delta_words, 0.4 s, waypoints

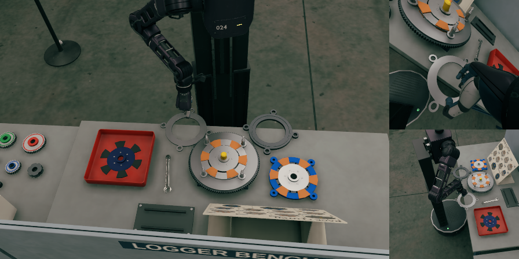R -112 1239 994, 9 95 31, -15 32 -93, 31, tips 13 9 91, 13 70 91, 5 37 63, -9 34 55, -18 33 50. Base. Camera 2170, -6 81 58, 100 7 0

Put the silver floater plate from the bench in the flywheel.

R right 1 down 26 away 4 tipaway 1 ccw 1 close 1t500499500i499500501m500499500r500500499l500500500 B500500500
